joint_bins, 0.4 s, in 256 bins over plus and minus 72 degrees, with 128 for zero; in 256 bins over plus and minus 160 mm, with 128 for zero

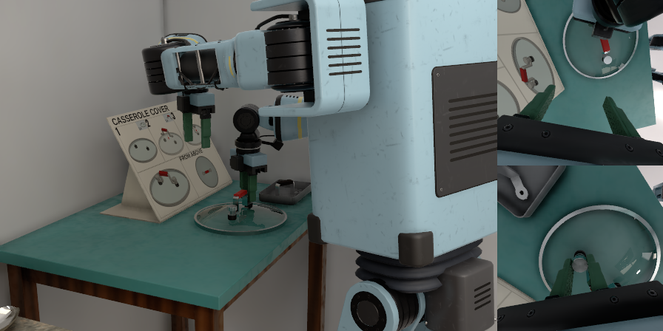R joints 64 6 -63 56 50 -88 -43, 533 -76 52, 1 -1 -100, -100 9 -1, 23. L joints 90 9 -83 58 81 -91 -48, 562 65 217, 0 -1 -100, -99 10 -1, 80. Torso joints 520. Base. Camera -700 906 528, 76 -60 -24, -62 -78 0

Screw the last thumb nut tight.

131 129 121 127 135 131 74 89 128 128 128 128 128 128 128 186 128 128 128 128
